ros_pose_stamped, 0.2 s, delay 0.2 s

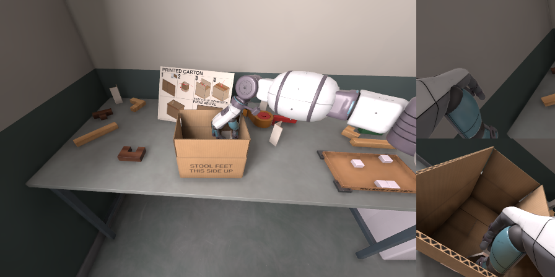R 753 -158 899, 0 -20 -98, 10 97 -20, 21, tips 22 26 154, 29 63 151, 6 71 154. L 662 604 1099, 17 15 -97, -59 -78 -22, 46, tips 21 -13 153, 21 -103 155, 8 -54 92. Base. Head -7 43. Camera 212 -10 1415, 73 -9 -68, -12 -99 0
right_pose: {position: {x: 0.7526, y: -0.1584, z: 0.8987}, orientation: {x: 0.050, y: 0.993, z: -0.103, w: 0.005}}
right_gripper: {position: 0.0208}
right_thumb: {thumb_x: 0.0218, thumb_y: 0.0259, thumb_z: 0.1542}
right_index: {index_x: 0.0294, index_y: 0.0633, index_z: 0.1506}
right_middle: {middle_x: 0.0061, middle_y: 0.0711, middle_z: 0.1540}
left_pose: {position: {x: 0.6618, y: 0.6041, z: 1.0991}, orientation: {x: -0.941, y: 0.318, z: -0.057, w: 0.098}}
left_gripper: {position: 0.0455}
left_thumb: {thumb_x: 0.0213, thumb_y: -0.0128, thumb_z: 0.1535}
left_index: {index_x: 0.0214, index_y: -0.1032, index_z: 0.1547}
left_middle: {middle_x: 0.0084, middle_y: -0.0542, middle_z: 0.0925}
base: {forward: 0.0000, left: 0.0000, turn_left: 0.000}
head: {pan: -0.120, tilt: 0.746}

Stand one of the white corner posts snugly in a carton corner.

right_pose: {position: {x: 0.7500, y: -0.1556, z: 0.9395}, orientation: {x: 0.036, y: 0.992, z: -0.118, w: 0.014}}
right_gripper: {position: 0.0227}
right_thumb: {thumb_x: 0.0218, thumb_y: 0.0261, thumb_z: 0.1542}
right_index: {index_x: 0.0294, index_y: 0.0676, index_z: 0.1531}
right_middle: {middle_x: 0.0061, middle_y: 0.0708, middle_z: 0.1537}
left_gripper: {position: 0.0458}
left_thumb: {thumb_x: 0.0212, thumb_y: -0.0128, thumb_z: 0.1533}
left_index: {index_x: 0.0214, index_y: -0.1029, index_z: 0.1547}
left_middle: {middle_x: 0.0084, middle_y: -0.0542, middle_z: 0.0926}
